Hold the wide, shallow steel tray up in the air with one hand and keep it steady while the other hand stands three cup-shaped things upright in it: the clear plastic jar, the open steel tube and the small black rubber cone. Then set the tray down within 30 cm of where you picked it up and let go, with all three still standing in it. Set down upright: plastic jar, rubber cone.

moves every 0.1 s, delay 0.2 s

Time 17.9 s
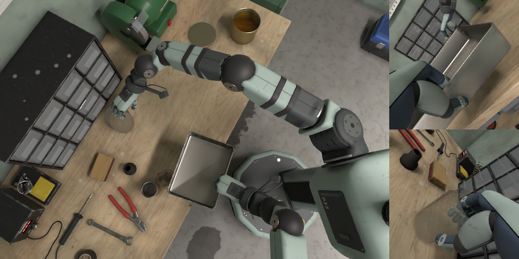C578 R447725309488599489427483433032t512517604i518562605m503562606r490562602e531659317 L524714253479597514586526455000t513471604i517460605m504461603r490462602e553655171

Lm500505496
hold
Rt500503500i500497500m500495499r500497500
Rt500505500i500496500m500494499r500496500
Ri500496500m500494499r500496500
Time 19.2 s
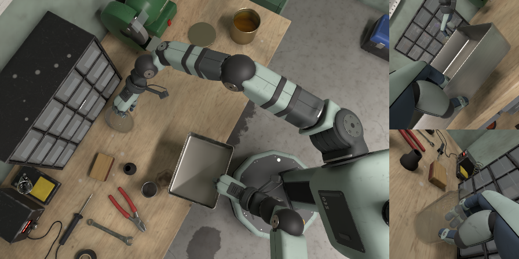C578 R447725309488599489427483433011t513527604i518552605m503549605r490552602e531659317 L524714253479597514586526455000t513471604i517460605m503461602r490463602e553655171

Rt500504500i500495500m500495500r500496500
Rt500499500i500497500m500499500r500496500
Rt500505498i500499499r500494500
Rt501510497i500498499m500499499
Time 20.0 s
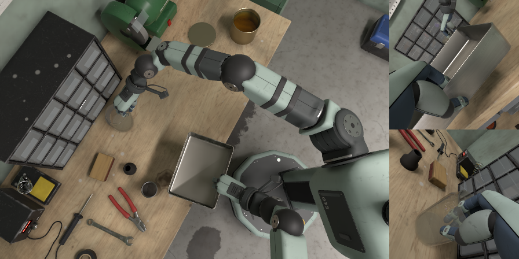C578 R447725309488599489427483433002t513531604i518547605m503543605r490544602e531659317 L524714253479597514586526455000t513471604i517460605m503461602r490463602e553655171

R509456496500499500500
R516453493500497500500 Li498513494m499506496
R525454489501495499500
R534461485501494499500
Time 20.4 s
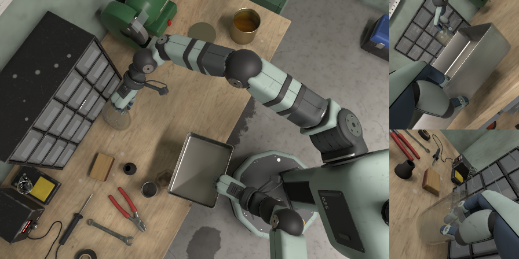C578 R448713308488599489428484433001t513531604i517547605m503543605r489545602e534650316 L524715253479597514586526455000t513470604i518460605m505460603r490463602e553655171

R541468482501493499500
R546473480501492499500 Li497512494
R547477480501491499500
R547478480501491499500
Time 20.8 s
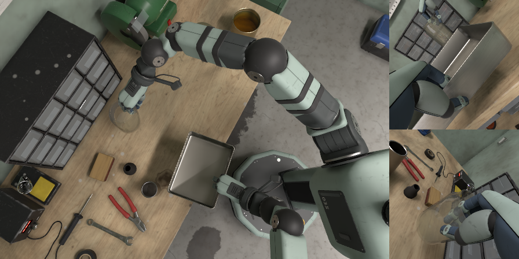C578 R463695302490599489434485426001t513532604i517547605m503543605r489544602e545626309 L524714253479597514586526455000t514470604i519459605m505461602r490463602e553655171

R547479480502491498500t500511496i500495498r500498499 Li498514493
R548478479502490498500
R547478479501490498500
R547478479501491499500
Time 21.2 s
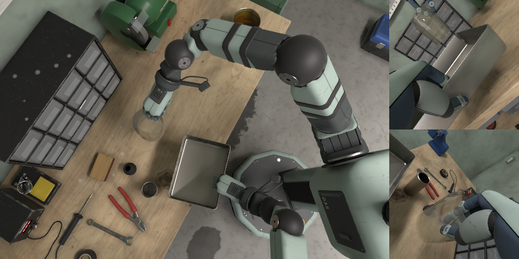C578 R480687295492599490443488419001t513531604i517547605m503543605r489544602e553615303 L524714253479597514586526455000t514470604i518459605m505461602r490463602e553655171

R547478480501491499500 Li498513494
R545485481501491498500
R543497482501492498500
R532511486501494499500 Li499516492r500502499
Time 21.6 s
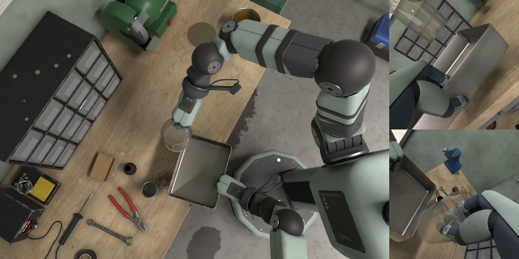C578 R503677286495600492455490411001t513531604i518547605m503543605r489544602e570604293 L524714253479597514586526455000t514470604i517458605m505460602r490463602e553655171

R518521491
R506521497
R501512499500499499500 L501499500i498514494
R501502500
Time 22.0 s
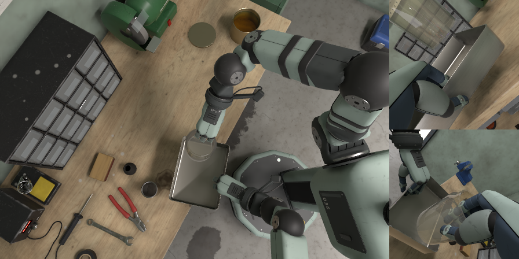C578 R513681282497600493461492408001t513531604i518547605m503543605r489544602e572603288 L524714253479597514586526455000t514470604i518459605m505461602r490464602e553655171

Rt499511496
R503498499
R502503496 Lt501475488i498515493
R500512492
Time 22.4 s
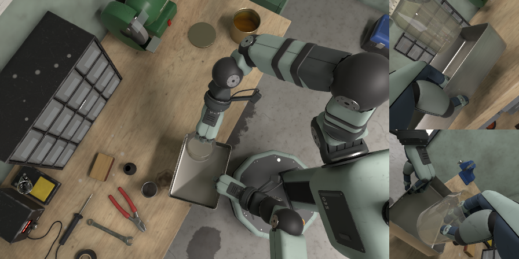C578 R513685282498600492462492408001t513531604i518547605m503543605r489544602e570603288 L524715253479597514586526455000t514470604i517459605m505460602r490463602e553655171

R499519492
R500522495 Li497512494r501503498
R501520498
R502516499 Li497511495
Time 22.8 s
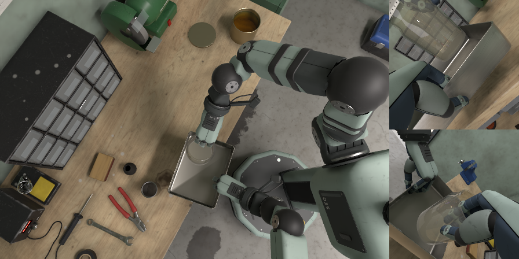C578 R513689280498600492462492408001t513532604i518547605m503543605r489544602e567604287 L524714253479597514586526455000t514470604i519459605m505460602r489462602e553655171

R502512499
R502510499
R502507499 Li497513494m500507496r501504498
hold
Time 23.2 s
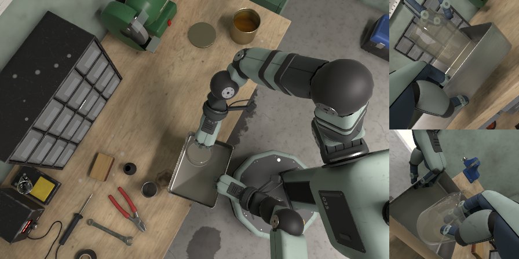C578 R513697279498600492462492408001t513532604i518547605m503543605r489544602e563607287 L524715253479597514586526455000t514470604i519458605m505460603r489462602e553655171

Li498515493m500506497
Lt501475488i499516492m502503498
hold
Rt499505498i500498499m500499499r500499500
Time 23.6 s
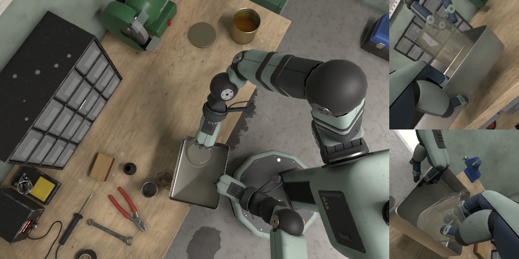C578 R513699279498600492462492408001t513532604i518547605m503543605r489544602e561607288 L524715253479597514586526455000t514469604i516458605m502461602r490464601e553655171

R501500500t500501500i500499500m500499500r500499500 Li498514494m500506496
Rt500499500i500501500m500501500r500501500
R501500499m500501500
Ri500501500m500502500r500502500 Lm502504498
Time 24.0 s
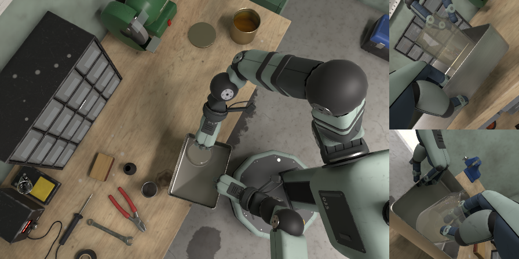C578 R513699279498600492462492408002t512530604i518547605m503543605r489544602e561607288 L524714253479597514586526455000t514470604i518458605m503460603r489463602e553655171

R502499499t500499500i500502500m500502500r500502500
Rt500495500i500506500m500505500r500505500 L502498499501500501500
R502498499t500491500i500509500m500510500r500509500 Lt500474488m500506496
Rt500489500i500511501m500511500r500513500 L502499499502500501500
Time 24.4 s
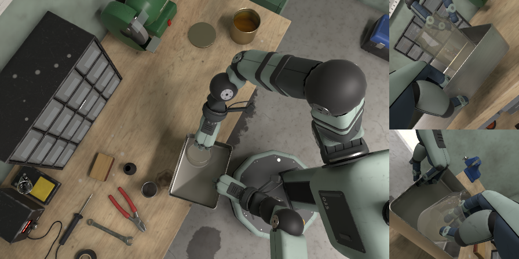C578 R513699279498600492462492408005t513529604i518549605m503545605r489546602e561607288 L524715253479597514586525455000t514470604i519459605m504460603r489463602e553655171

R502497499t500489500i500512500m500512500
R502491500t500489500i500512500m500513500r500510500 Lt501474487i497513494m502504498
R501481500t500489500i500512500m500514500r500511500e508496495 L501498499501500501500
R499471497501500500500t500488500i500511500m501513500r500512500e513493494
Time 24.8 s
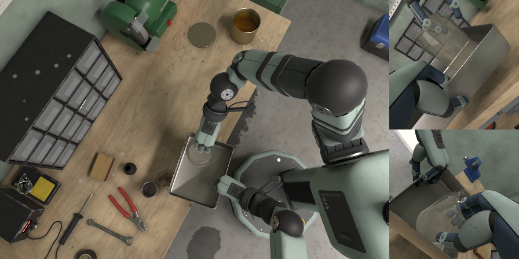C578 R513699279498600492462492408031t512517605i518563605m503559605r489559602e562607288 L524715253479596516586526456000t513470604i519459605m502461602r489463602e553655171

R494463493501501499500t500488500i500511500m501512500r500513500e516492495 L502498499m500506496
R484468486502502499500t500490500i500509500m500510500r500512500
R471484477503503499500t500495500i500505500m500506500 L502498500
R460496470503504498500i500501500
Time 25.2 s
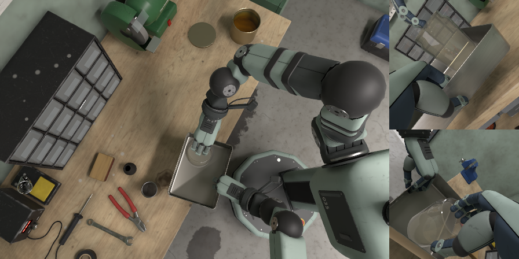C578 R511686277499600493461493408061t512502605i518577605m504575605r489574602e568604285 L524715253478596516586527456000t513470604i519459605m503461602r489463602e553655170

R457502468503504497500 Li497514493m502504497
R458502468504504498500
R460502468504504499500
R461505468504504499500 Lt500474488i497513494m500507496
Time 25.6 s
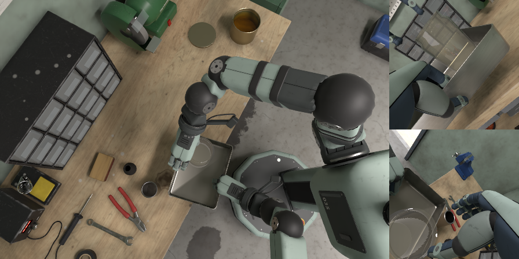C578 R494685265503600499456500410068t512499605i518580605m503579605r489580602e558609279 L524715253479596516586526456000t514470604i519459605m503460602r489463602e553655171

R462510469503504498500
R464520472503503498500
R469531477503503499500 Li498515493m498508495r502504498
R478539483502502500500
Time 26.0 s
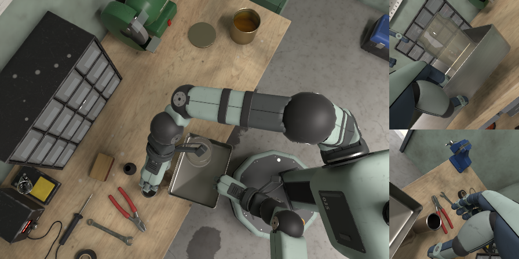C578 R479687253505600503452506412068t512499605i518580605m503579605r489580602e549615276 L524714253478596516586527456000t514470604i518458605m506460602r489463602e553655171

R488542489501501500500
R495541494501501500500
R499534497
R501523499
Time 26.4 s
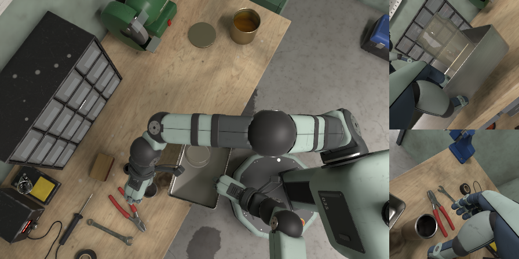C578 R468706245508599506450509414068t512499605i518580605m503579605r489580602e537629271 L524715253478596516586527456000t514470604i518459605m505461602r490463602e553655171

R502510500
hold
hold
hold
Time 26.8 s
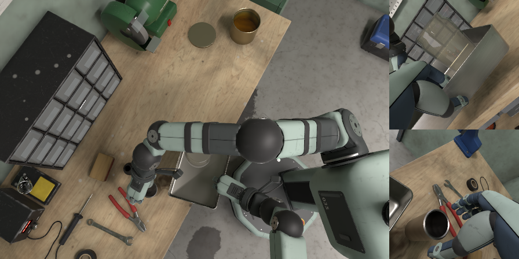C578 R468714245508599506449510414068t512499605i518580605m503579605r489580602e535632270 L524715253478596516586527456000t514470604i518459605m505461602r490463602e553655171

hold
R501499499
hold
R501499500
hold
Lt501474487i498514493r500502498
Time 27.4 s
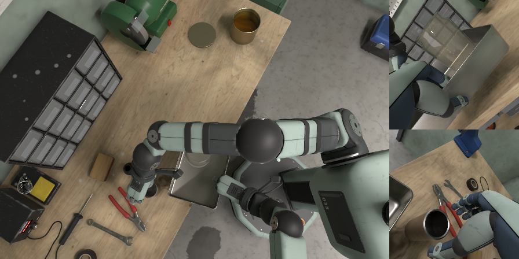C578 R468714245508599506449509414068t512499605i518580605m503579605r489580602e535632270 L524715253478596516586527456000t514470604i518459605m505461602r490463602e553655171

hold
R502500498
R504507496500500501500
R507514493
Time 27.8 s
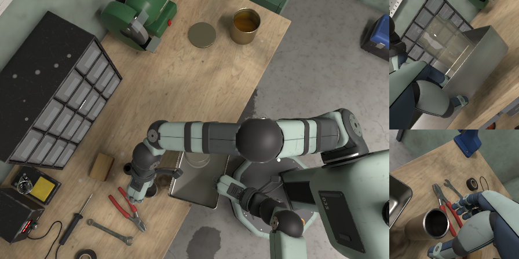C578 R468714245508600506449509414068t512499605i518580605m503579605r489580602e535632270 L524715253478596516586527456000t514470604i517458605m505461602r490463601e553655171

R506519494
R503520497
R502518499
R501514500
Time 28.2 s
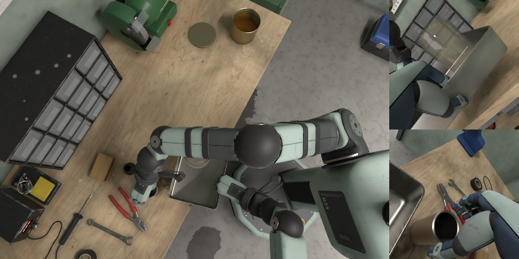C578 R469722243507600506449509414068t512499605i518580605m503579605r489580602e534635268 L524715253478596516586527456000t514470604i517458605m505461602r490463601e553655171

R502507500
hold
R502499499
hold
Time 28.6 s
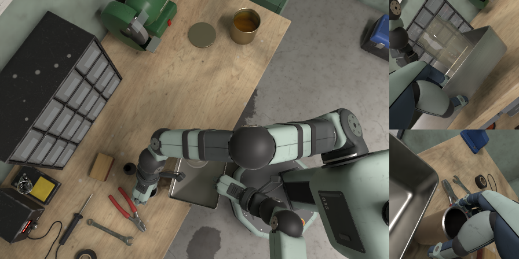C578 R469726244507600506449509414068t512499605i518580605m503579605r489580602e533637267 L524715253478596516586527456000t514470604i517458605m505461602r490463601e553655171

Rt500501500i500499500m500498500r500498500
Rt500504500i500495500m500495500r500495500
Rm500495500
Rt500504500i500496500m500495500r500495500
Rt500504500i500496500m500495500r500495500
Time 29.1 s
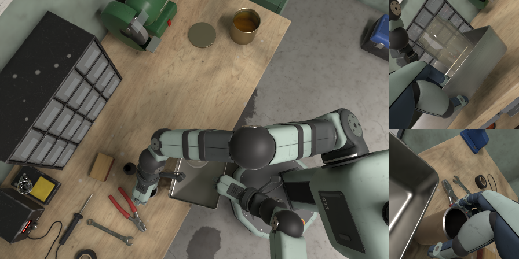C578 R469726243507600506449509414065t512501605i518578605m503577605r489578602e533637267 L524715253478596516586527456000t514470604i517458605m505461602r490463601e553655171

Rt500504500i500495500m500495500r500495500
Rt500504500m500495500r500495500 Lt500475488i499515493r501501500
Rt500504500i500495500m500495500r500495500
Rt500504500i500495500m500501500r500495500
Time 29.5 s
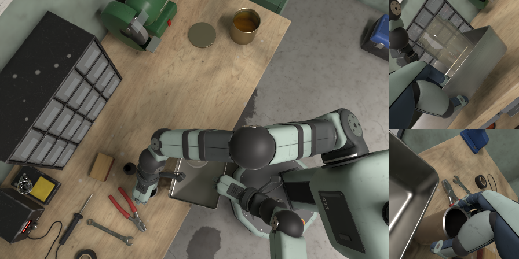C578 R469726243507600506449509414053t512505605i518572605m504571605r489571602e533637267 L524715253478596516586527456000t514470604i517458605m505461602r490463601e553655171

Rt500504500i500495500m500501500r500495500
Rt500499500i500495500r500495500 Li498514494m500508494
Rt501509499i500495499m500496499r500497500
Rt502521496i500489498m500492498 Lm500507495
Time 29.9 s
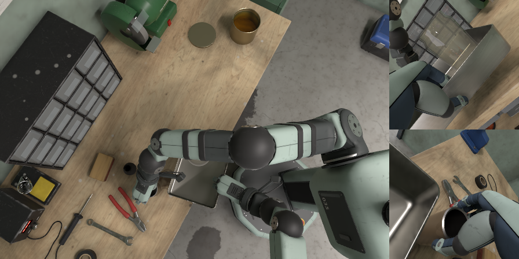C578 R469726243507600506449509414047t512509605i518567606m503570605r489565602e533637267 L524715253478596516586527456000t514470604i518458605m505460603r490462602e553655171

Rt503531493i499484497m500490498 Lm501504497
R502497499t502529493m500492499
R502487499t502530492i499481496m500489498r500498500 Lt501474487m501506496
R502474499i500480496
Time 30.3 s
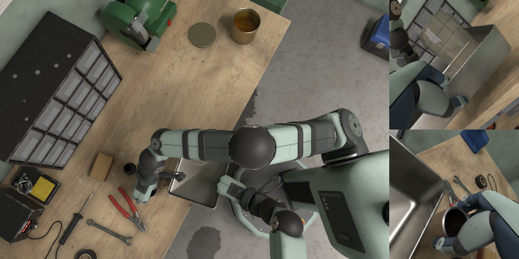C578 R469726244507600506449509414043t513511604i518566605m503568605r489563602e533637267 L524715253478596516586527456000t513470604i518459605m504460602r490462602e553655171

R502460499 Lm500508495r500503498
R503452499 Lm498511493
R503447499499500500500 Li498513494m499510494
R504446499 Lm500507496
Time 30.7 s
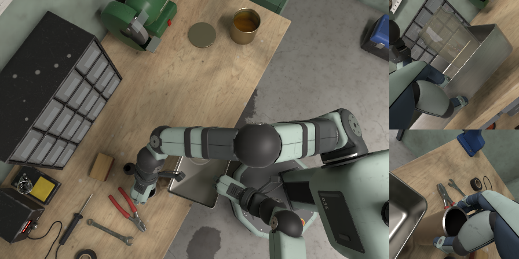C578 R469715244507600506449509414043t513512604i518567605m503568605r489561602e537630269 L524715253478596516586527456000t513470604i518459605m505460602r490462602e553655171

R507447501
R514450502500501500500 Li497512494m500506496
R525454504500502500500e525476500 Li497511495
R535460506499503500500 Li497510495m500508495
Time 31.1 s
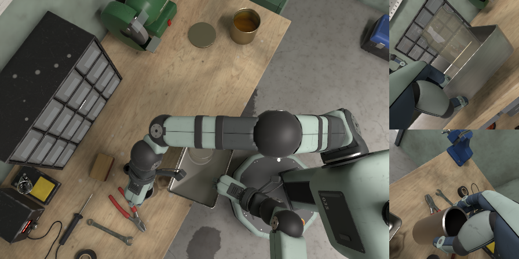C578 R471693244507600506449509414043t513512604i518567605m503568605r489561602e544620273 L524715253478596516586527456000t513470604i519459605m504460602r489462602e553655171

R543469509499503501500 Li495508497m499510493r501504498
R547478510499504501500
R550484511499504500500 Lt503474487i497511495m501506496
R549488511499504500500 Li498516492m501505497
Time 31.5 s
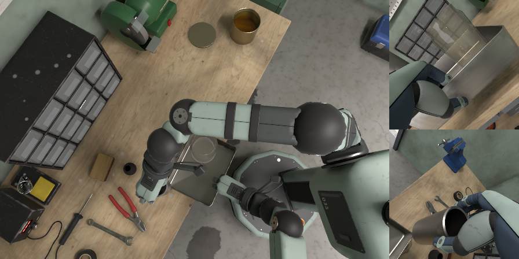C578 R485678248506600504445507417043t513512604i518567605m503568605r489561602e562608270 L524715253478596516586527456000t512470603i518458605m503460602r489461602e553655171

R545501510500504500500 Lm500506496r500501500
R539513508500503500500 Li497514494m500508495
R525522504500502499500t501529493m501488498 Li497511495m500508495r501504498
R510524501 Li498512495m501507496r502506497
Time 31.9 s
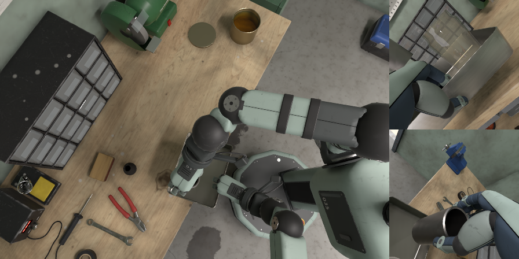C578 R502675252506600503440506420043t513512604i518567605m503568605r489561602e575603267 L524715253478596516586527456000t513470603i519459605m504460602r489462602e553655171

R502517500
Lt503473487i496511495m501505497r501504498
Li499514493m502503498r501504498
Li499514493m501504497r501502499
